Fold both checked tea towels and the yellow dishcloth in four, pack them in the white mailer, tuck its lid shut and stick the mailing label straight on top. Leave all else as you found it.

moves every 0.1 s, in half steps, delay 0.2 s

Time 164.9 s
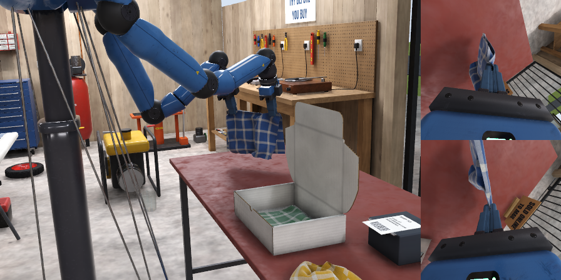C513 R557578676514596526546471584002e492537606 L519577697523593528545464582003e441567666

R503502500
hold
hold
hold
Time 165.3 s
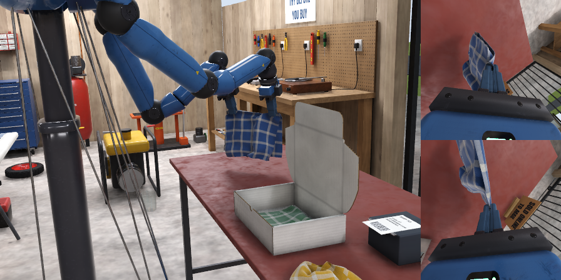C513 R557578676514596526546471584002e492537606 L519578697523593528545464582003e441567666

hold
hold
hold
hold
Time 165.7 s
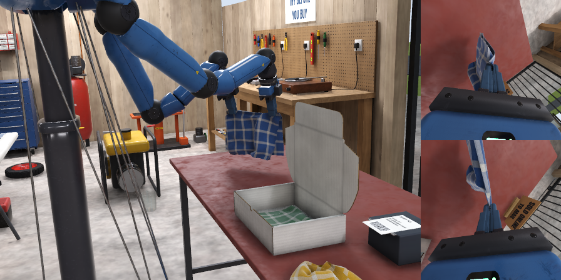C513 R557578676514596526546471584002e492537606 L519578697523593528545464582003e441567666

hold
hold
hold
hold
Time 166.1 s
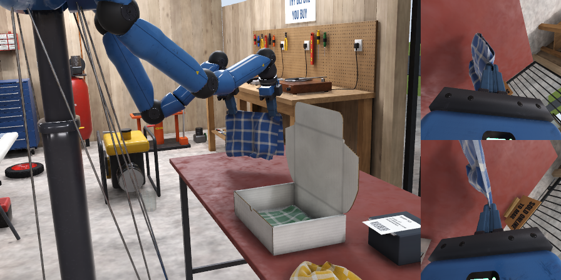C513 R557578676514596526546471584002e492537606 L519578697523593528545464582003e441568666

hold
hold
hold
hold
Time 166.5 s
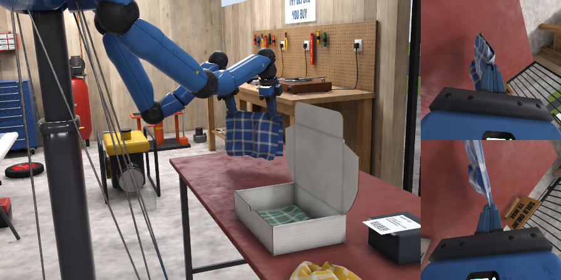C513 R557578676514596526546471584002e492537606 L519578697523593528545464582003e441568666

hold
hold
hold
hold
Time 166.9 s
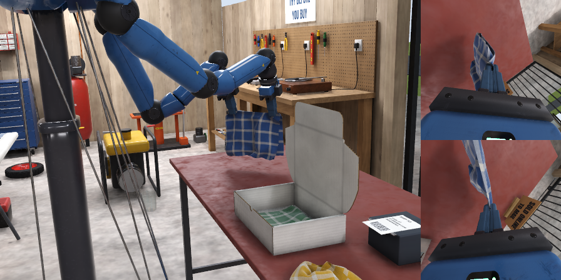C513 R557578676514596526546471584002e492537606 L519578697523593528545464582003e441568666

hold
hold
hold
hold
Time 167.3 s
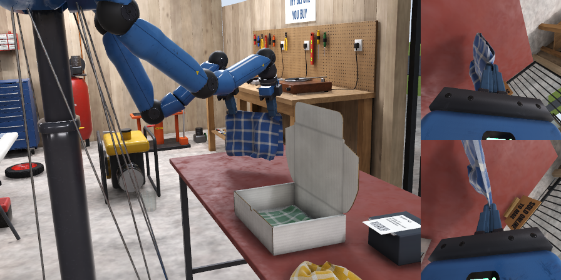C513 R557578676514596526546471584002e492537606 L519578697523593528545464582003e441568666

hold
hold
hold
hold
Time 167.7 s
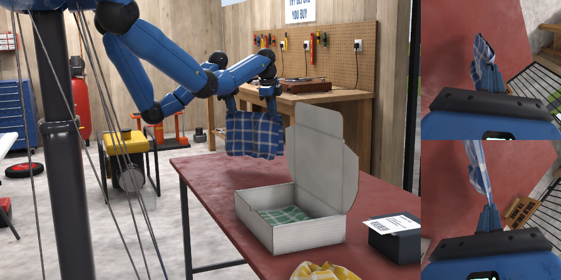C513 R557578676514596526546471584002e492537606 L519578697523593528545464582003e441568666

hold
hold
hold
hold
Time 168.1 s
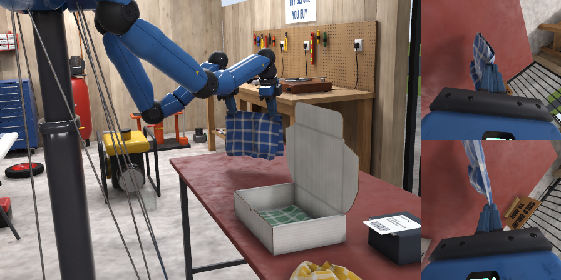C513 R557578676514596526546471584002e492537606 L519578697523593528545464582003e441568666

hold
R492524484 L490524485498498507500
R483548467497500500500 L480550467495498512500
R474556454 L472554453495498512500
R471550446 L467548444496498508500
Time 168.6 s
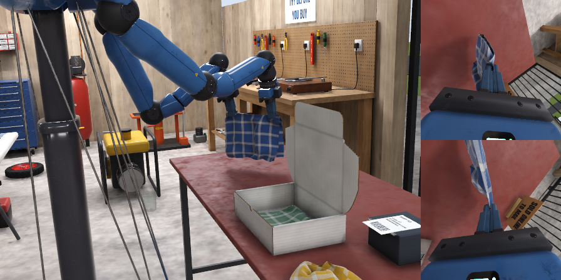C513 R555582674514596525546471584002e491539605 L518582695519594527546467583003e440568665

R467550439502500499500 L463548440500498503500
R465550436504500499500 L463550437504500499500
R465554436507500496500 L463554437506500498500
R466556437508500494500 L463558437507500496500
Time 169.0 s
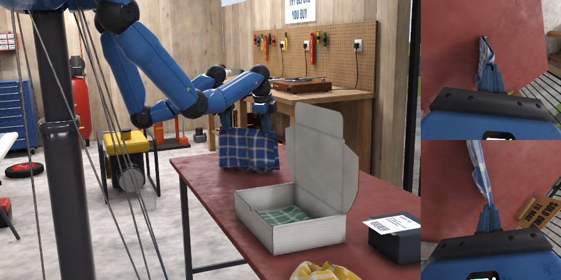C513 R548595660514595526546470584002e481555592 L510595681515595527546469583003e428571660

R466560437508500494500 L464558439509500495500
R466560437509500495500 L464560439509500495500
R466560437509500495500 L463560437509500495500
R466560437509500495500 L463560437508500494500
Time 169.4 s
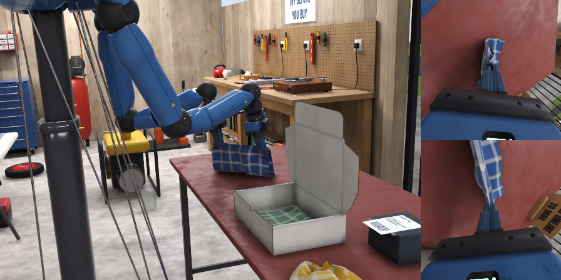C513 R541606647518593532545464582002e471564581 L503606669517593532545464581003e418573658

R466560437509500495500 L466560437508500494500
R466560437509500495500 L467560439507500496500
R470556442506500495500 L467556442507500496500
R472550448505500496500 L468550446505500496500
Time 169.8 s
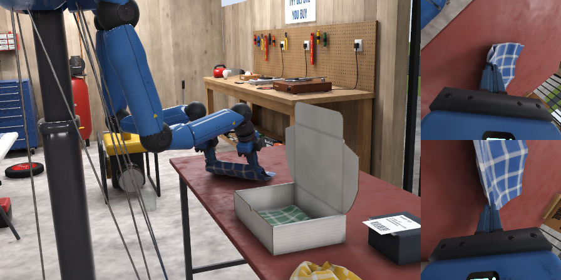C513 R533619633520590538543457579002e457571567 L495619655521590538544456579003e408573659

R474542454505502496500 L473544452503500497500
R479532460503502497521 L478534461502500499521
R489518478 L486518477
R498506494 L496506493
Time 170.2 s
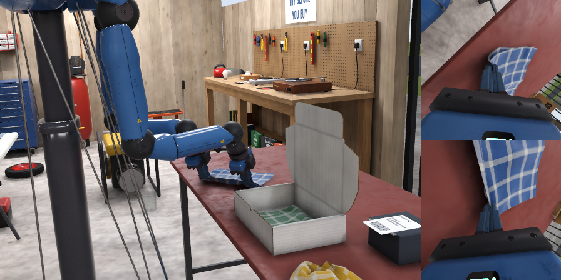C513 R527630622523588542543452577002e446573558 L489630644523588542543452577003e407573660

hold
hold
hold
hold
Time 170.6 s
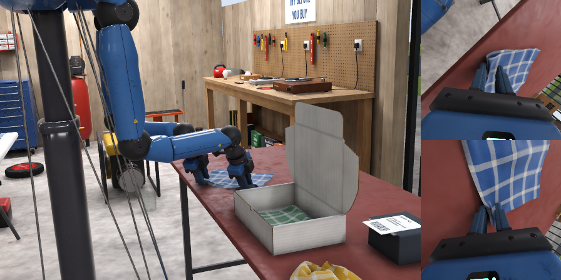C513 R526631620523588542543452577023e443573557 L488631642523588542542452577024e407573661

hold
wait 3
R501498502
hold
R498500501
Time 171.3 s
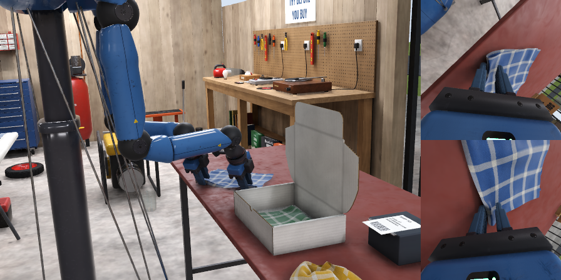C513 R526631621523588542543452577023e443573557 L488631642523588542542452577024e407573660

hold
R499496498500498500500 L499496498
R494476490497496500500 L498476494498504501500
R487454482493492498503 L498454491498510504503
R483450486486480496500 L511450507495522507500
